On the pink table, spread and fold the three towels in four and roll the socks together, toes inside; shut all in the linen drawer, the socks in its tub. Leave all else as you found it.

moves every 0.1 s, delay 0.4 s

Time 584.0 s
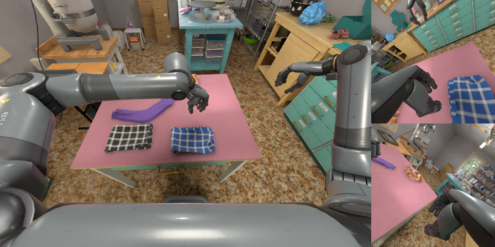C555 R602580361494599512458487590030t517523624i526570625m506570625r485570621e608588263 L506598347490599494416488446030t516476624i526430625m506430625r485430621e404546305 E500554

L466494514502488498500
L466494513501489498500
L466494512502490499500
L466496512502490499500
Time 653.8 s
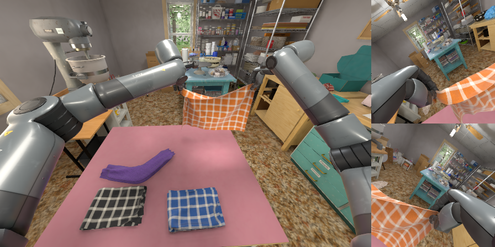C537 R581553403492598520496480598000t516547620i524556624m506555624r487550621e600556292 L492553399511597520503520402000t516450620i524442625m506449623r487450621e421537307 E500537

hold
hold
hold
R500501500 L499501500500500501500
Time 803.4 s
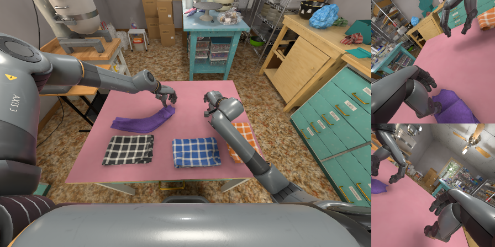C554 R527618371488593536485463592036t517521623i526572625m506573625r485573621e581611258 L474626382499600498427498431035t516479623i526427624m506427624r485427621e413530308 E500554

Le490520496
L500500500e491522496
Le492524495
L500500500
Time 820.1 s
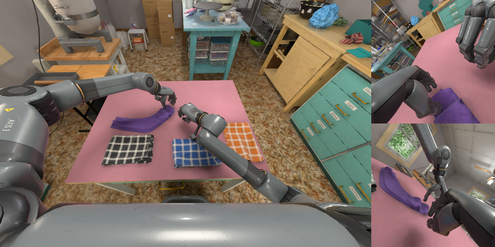C554 R493622353469587539446450568005t517537623i524558624m506557624r486559621e582611255 L473627381498600498427498431035t517479623i526427625m506427625r485427621e403552303 E500554

L500506501
Rt499494503i500503502m500503501 L500508501
Rt499492503 L501508500t500499500m500501500r500501500
Ri500503501 L500508501i500501500
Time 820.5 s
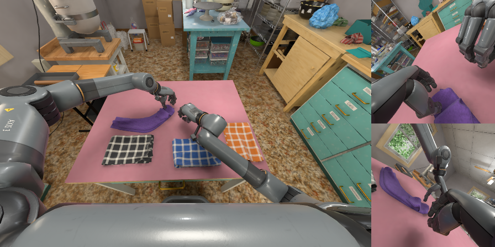C554 R493622353469587539446450568000t518542621i524555623m506555624r486559621e582611255 L473628382498600499427498431035t517479623i526427625m506427625r485427621e403552303 E500554

L500507501
L500504500
hold
hold
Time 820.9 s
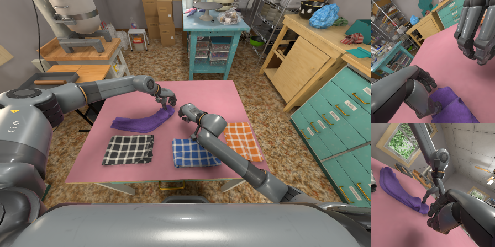C554 R493622353469587539446450568005t517537624i524558625m506558624r486559621e582611255 L473631382498600498427498431034t517478623i526427624m506428625r485428621e404554303 E500554

hold
L500502500
L500505500
L500507500
L500508500
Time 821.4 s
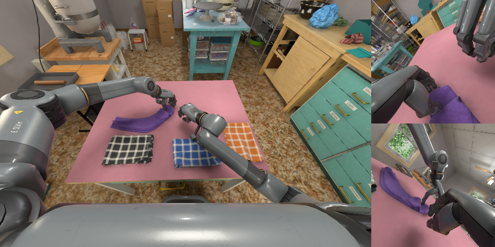C554 R493622353469587539446450568006t517536624i525558625m506558625r486559621e582611255 L473632382498600498427498431033t517478623i526428624m506428625r485428621e404555304 E500554

L500507500
L500507500
hold
L499506499i500498501
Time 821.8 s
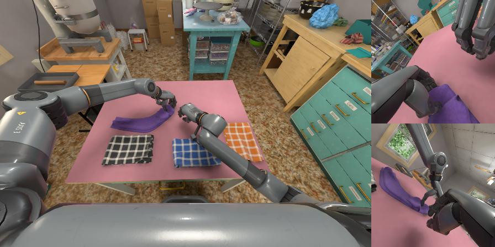C554 R493622353469587539446450568006t517536624i525558625m506558625r486559621e582611255 L474635382498600498427498431033t517478623i526429624m506428625r485428621e405557304 E500554

L499505499i500497501m500499500
hold
Lt501500500
L499504499i500496501
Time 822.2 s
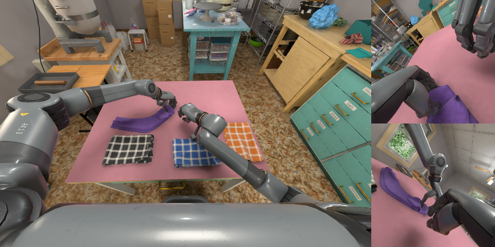C554 R493622354469587539446450568006t517536624i525558625m506558625r486559621e582611255 L474635383499600499428499431033t517478623i526430624m506428625r485428621e405558304 E500554

hold
Li500496501
hold
Li500495501
hold
Lt500499500i500499500r500503500
L499505499t500492499i500504500m500502500r501506500
L498504499t501483496i499509498m500505498
L497504498t502473491i499515496m500509497
Lt503471489i498519494m500510497r500503500
L498503498t502481492m500508498r500503500
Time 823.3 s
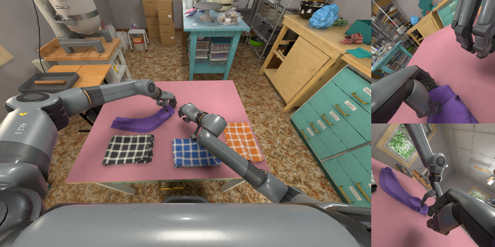C554 R493622353469587539446450568006t517536624i525558625m506558625r486559621e582611255 L474635383499600499428499431031t517477623i526430624m506428625r485431621e405557304 E500554

L498502498t502487495i499511497m500506499r500504500
L498503498t502489496m500505500r500504500
L498504498t502488495i499513496m500505500r500504500
L497504498i499514496m500505499r500505500
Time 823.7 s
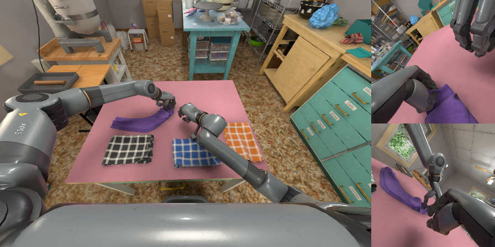C554 R493622353469587539446450568006t517536624i525558625m506558625r486559621e582611255 L473636382499600499428498431000t518454617i525440622m506438622r486436621e404557303 E500554

L497505497t502487495m500506499
L497505497t502488495r500503500
Lt503483492i499517494m500507498r500502500
L497505497r500503500
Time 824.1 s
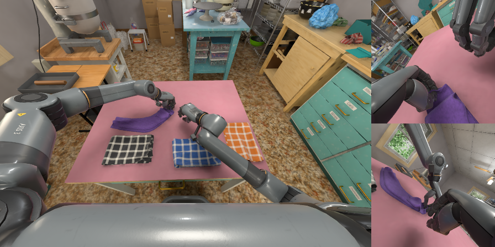C554 R493622353469587539446450568006t517536624i525558625m506558625r486559621e582611255 L473636382499600499428499431000t518454618i525440623m506440623r486441621e404557303 E500554

Lt503481491i498519493m500508497
L496506497t503481490
Lt503480490i498520492m500509497r500501500
L497505497r500501500
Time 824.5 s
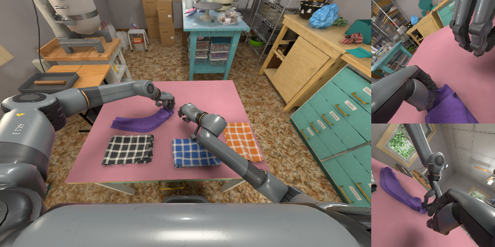C554 R493622353469587539446450568006t517536624i525558625m506558625r486559621e582611255 L472635381499600499428499431000t517454619i525441624m506441623r487444621e403557303 E500554

Lm500509496
Lt504479489i498521491m500510496r500502500
hold
hold
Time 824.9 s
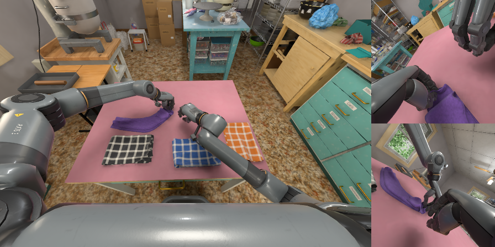C554 R493622353469587539446450568006t517536624i525558625m506558625r486559621e582611255 L472635381499600499428499431000t517454619i525441625m506442624r487446621e403557303 E500554

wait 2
L497503498
L497501498500501500500
L497497498501500499500t504478489
L498493498502500498500
L498489498504500496500
L497488497505500495500
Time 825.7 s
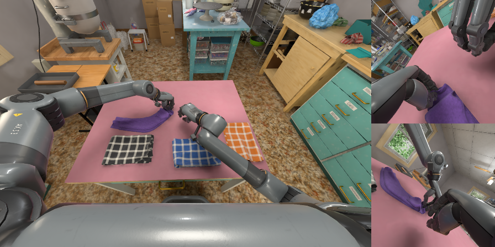C554 R493622353469587539446450568006t517536624i525558625m506558625r486559621e582611255 L472635380499600499427499431000t517454620i525441625m506442624r487448621e402557302 E500554

L496488496506500494500i498522491
L495489495506500493500
L494491493506501493500t504478488m500511495r500501500
L493493492507501492500t504477488
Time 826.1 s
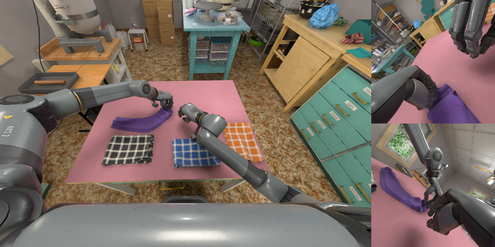C554 R493622353469587539446450568006t517536624i525558625m506558625r486559621e582611255 L471631380505600505427507432000t517454620i525441625m506442625r487448621e397556299 E500554

L492495492508500491500
L491497491508500491500
L491499491508500491500i498522490
L491501491508500491500
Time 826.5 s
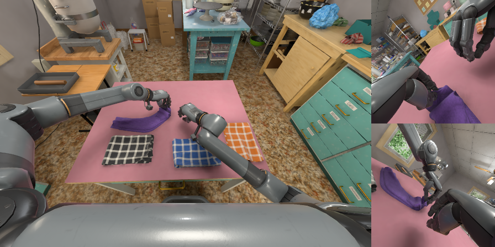C554 R493622353469587539446450568006t517536624i525558625m506558625r486559621e582611255 L469627377515598515428521434000t517454620i525441625m506442625r487449621e390559291 E500554

L491502490508500491500
L490502490508500491500
L490502490508500492500
L491503491507500492500
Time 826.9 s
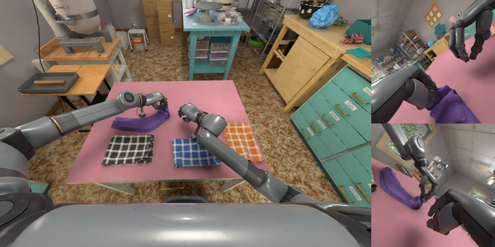C554 R493622353469587539446450568006t517536624i525558625m506558625r486559621e582611255 L465625374528592527432539437000t517454620i525441625m506442625r487449621e384570279 E500554

L492505491507500492500
L492507491507500492500
L493507493505500494500
L494507494504500495500
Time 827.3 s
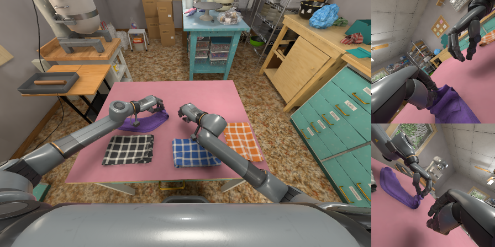C554 R493622353469587539446450568006t517536624i525558625m506558625r486559621e582611255 L461626370539584537438554443000t517454620i525441625m506442625r487449621e385585264 E500554

L495506496503499496500
L497505497502499498500
hold
hold
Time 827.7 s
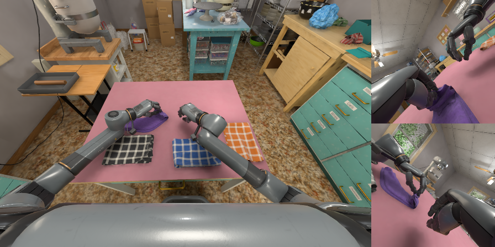C554 R493622353469587539446450568006t517536624i525558625m506558625r486559621e582611255 L457628367547577544444564448000t517453620i525441625m506442625r487449621e391597254 E500554

hold
R498500500 L500500500
R495500501
R492500501501499500500 L499500499
